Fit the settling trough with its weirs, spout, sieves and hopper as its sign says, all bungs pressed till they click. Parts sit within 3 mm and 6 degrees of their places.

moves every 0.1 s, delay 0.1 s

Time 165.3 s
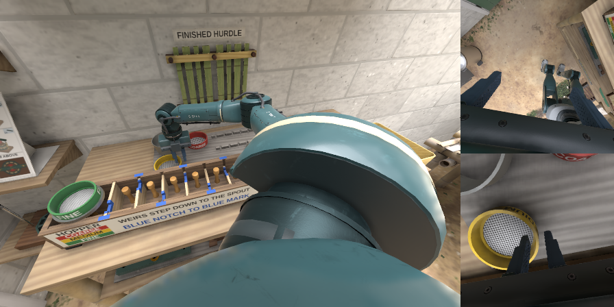C542 R447625377500600500595500530023e518557357 L391523201500600500550500587110e415502139 E441542

R500511500
hold
hold
hold
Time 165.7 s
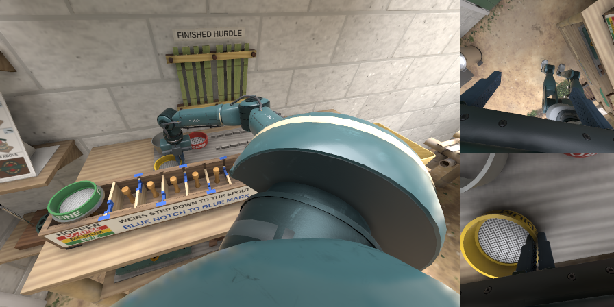C542 R447629377500600500595500530005e517559356 L391523201500600500550500587110e415502139 E441542

hold
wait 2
R500490500
R500477500
R498457499
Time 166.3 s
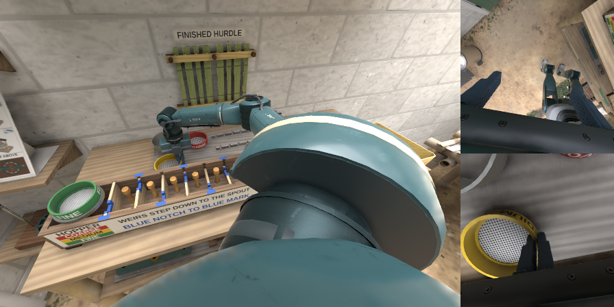C542 R447626377500600500596500530004e517558356 L391523201500600500550500587110e415502139 E441542

R495443495
R485441483e492478503
R475448470
R466461458500500500500
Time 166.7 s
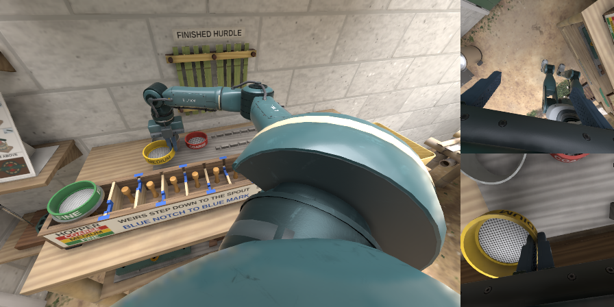C542 R443603372500600500596500530004e517551358 L391523201500600500550500587110e415501139 E441542

R461473451
R458481447
R457485447
R457487447
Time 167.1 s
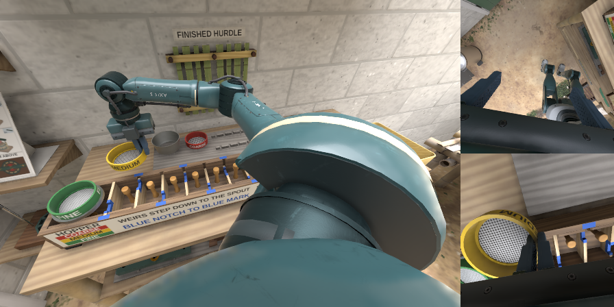C542 R426592351500600500596499530004e503547355 L391523201500600500550500587110e415501139 E441542

R458489447
R459493447
R461498451
R472507465
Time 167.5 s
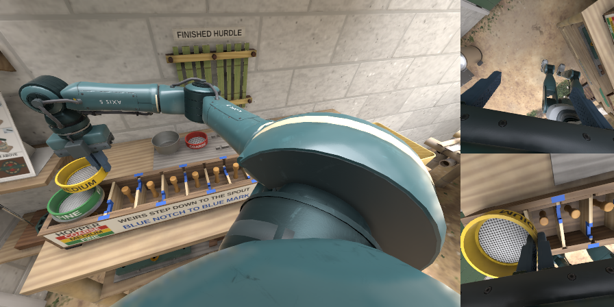C542 R408588328501600500596499530004e482546346 L391523201500600500550501587110e415501140 E441542

R485512481
R495510493
hold
hold
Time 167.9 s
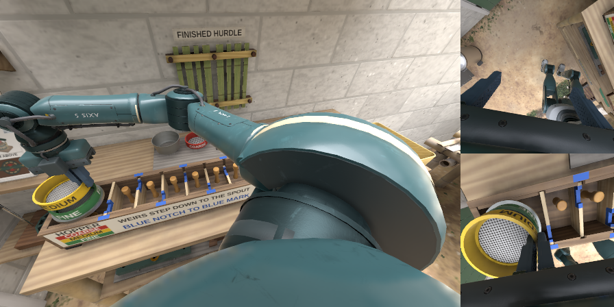C542 R402592321500600500596500530004e474547340 L391523201500600500550500587110e415501139 E441542

hold
R500501501
R499503501499501500500
R499507501
R500510500
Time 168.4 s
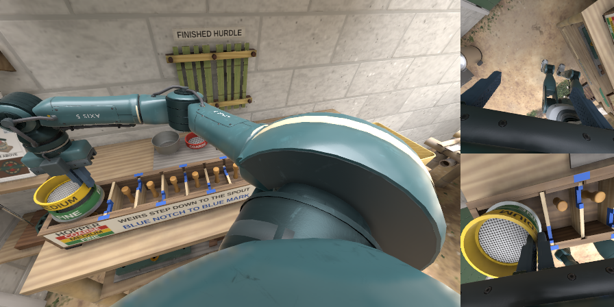C542 R402593321500600499596500529004e474547340 L391523201500600500550500587110e415501139 E441542

R500511500
R500510500
hold
hold
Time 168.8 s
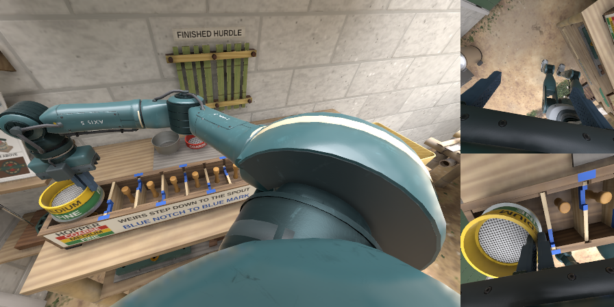C542 R402597321500600499596500529004e474550340 L391523201500600500550500587110e415501139 E441542

hold
R500501500500500500515
hold
hold
hold
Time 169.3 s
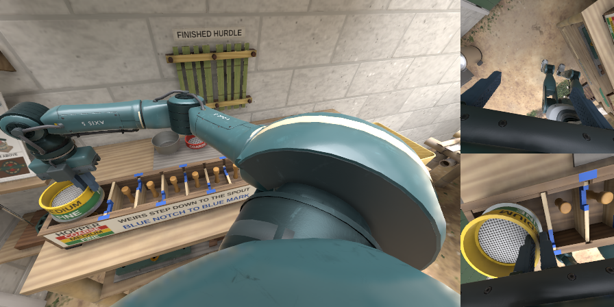C542 R402597321500600500596500529018e474550340 L391523201500600500550500587110e415501139 E441542

hold
hold
R500494500
R500485500
R503477504500501500500
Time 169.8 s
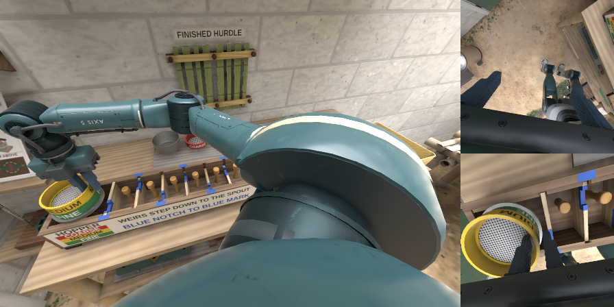C542 R402595321500600500596500529019e474548340 L391523201500600500550500587110e415501139 E441542

R509474512500505500500
R518477526500511500500
R529487541500518500500
R536497552500522500504
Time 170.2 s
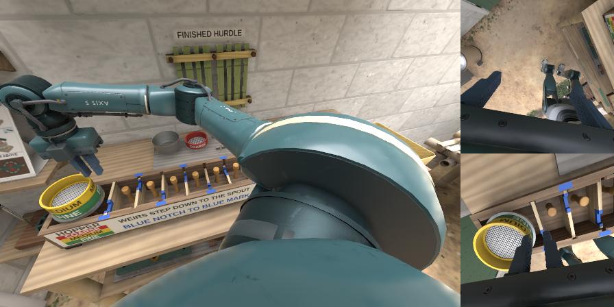C542 R408586329500600500598500518019e478545343 L391523201500600500550500587110e415501140 E441542

R539503555500524499500
R539505555500524499500
R539506554501524499500
R539506554501524500500
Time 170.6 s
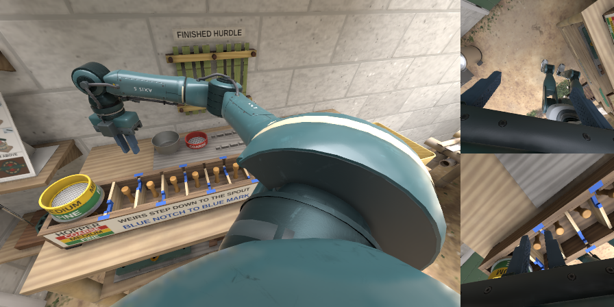C542 R424587352500600499598500482023e496546353 L391523201500600500550500587110e415501140 E441542

R539506554500523500500
R539506555500523499500
R539506554501524499500
R539508554501524500500
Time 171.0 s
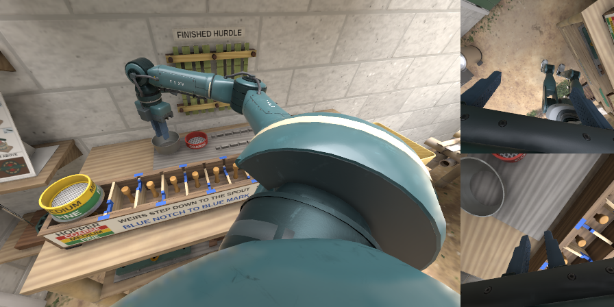C542 R443590379500600500584500445023e514546358 L391523201500600500550500587110e415501139 E441542

R538511553500523500500
R536520550500521500500
R532532544501519499500
R526545534501515499500
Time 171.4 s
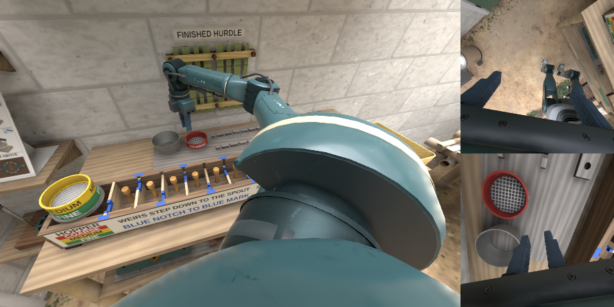C542 R457596398500600499565500424023e520547359 L391523201500600500550500587110e415501139 E441542

R516554522501510500500e497514499
R509551512501505500500
R504537505501502500500
R501520501
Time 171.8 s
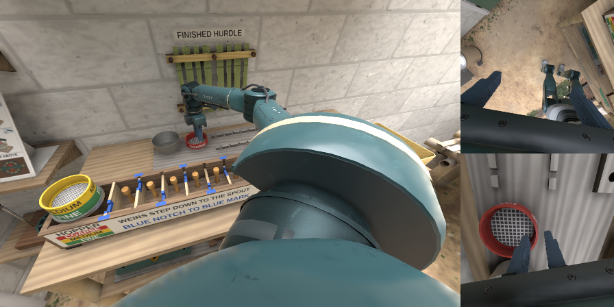C542 R464619407500600500554500416023e519554357 L391523201500600500550500587110e415502139 E441542

R499508500500500500500
hold
hold
hold
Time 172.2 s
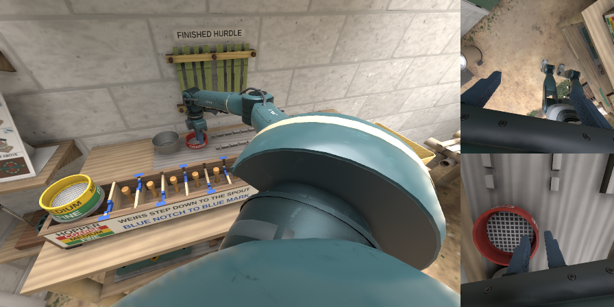C542 R463621407500600500553500416023e518555357 L391523201500600500550500587110e415502139 E441542

R501507499
R501514499
R501518499
R500517500500500500476
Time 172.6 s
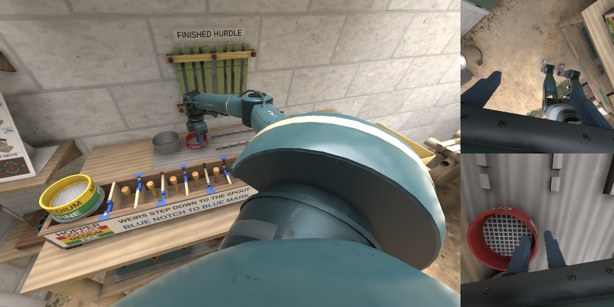C542 R463625407500600500554500416023e518556357 L391523201500600500550500587110e415502139 E441542

R500511500
hold
hold
hold
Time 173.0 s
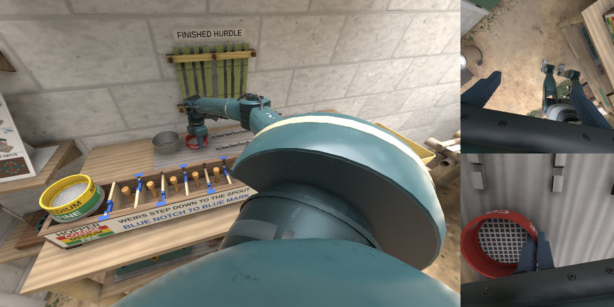C542 R463629407500600500553500416003e517558357 L391523201500600500550500587110e415502139 E441542

hold
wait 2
R500491500
R500480500
R499462500
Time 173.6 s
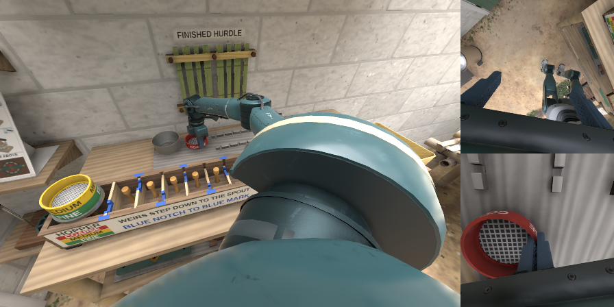C542 R464627406500600500554500416003e518558357 L391523201500600500550500587110e415502139 E441542

R496447497500499501500
R489443487500494501500
R481448475500489500500
R473459463500484500500
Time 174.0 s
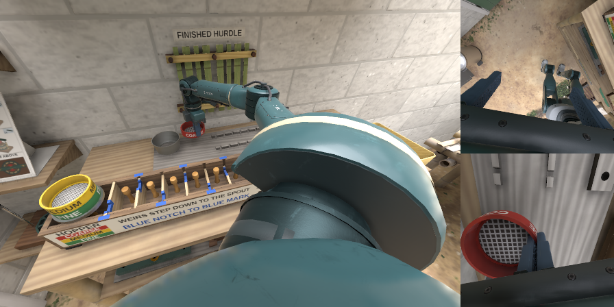C542 R461605403500600500558500419003e521549358 L391523201500600500550500587110e415502139 E441542

R467470455500481500500
R464480451500478500500
R462485449499477500500
R462487449499478500500
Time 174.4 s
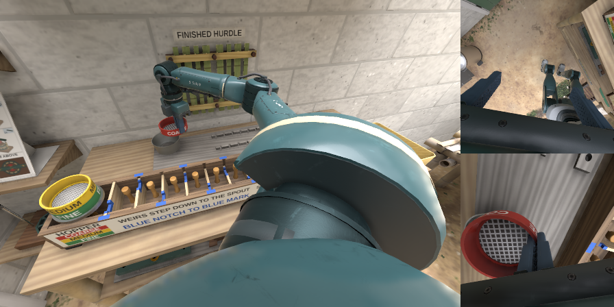C542 R447593383500600501580500439003e516547358 L391523201500600500550500587110e415501139 E441542

R462487449500478500500
R462487449500478500500e469493494
R462487448500477500500e465493491
R463487449500477500500
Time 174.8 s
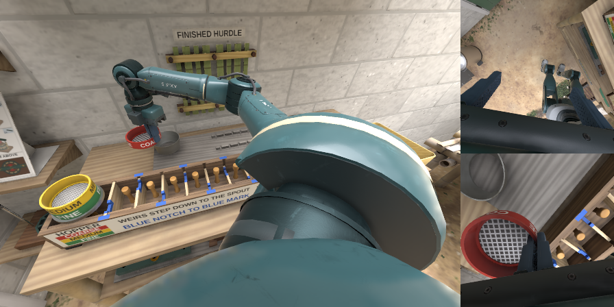C542 R433588364501600501594500465003e506545356 L391523201500600500550501587110e415501139 E441542

R463488449500478501500
R463489449499478501500
R462489449499478500500
R463494450500478500500
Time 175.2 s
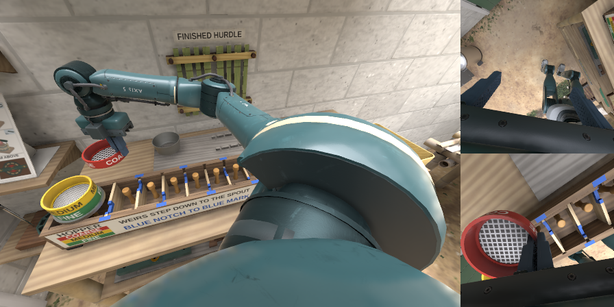C542 R415584339500600500600500503003e484544348 L391524201500600500550501587110e415502139 E441542

R467499454500480501500
R477507468500486501500
R488511483500493501500
R496509494
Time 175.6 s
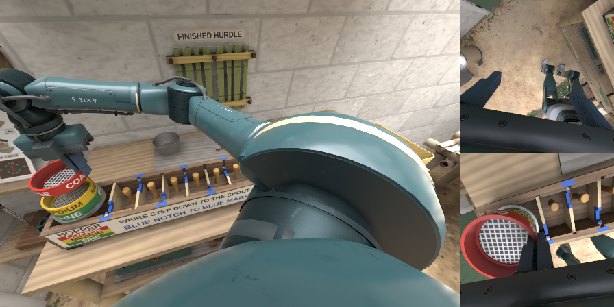C542 R403584323500600501596499526003e474544340 L391524201500600500550500587110e415502139 E441542

R499503499500499500500
hold
hold
R501501500
